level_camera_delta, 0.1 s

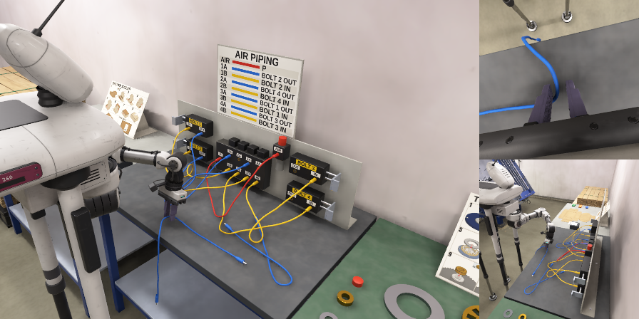R -243 825 1104, -14 98 -17, -76 0 65, 23. Base. Camera 1705, 2 46 89, 100 -4 0

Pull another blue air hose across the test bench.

R504473505 B500500500
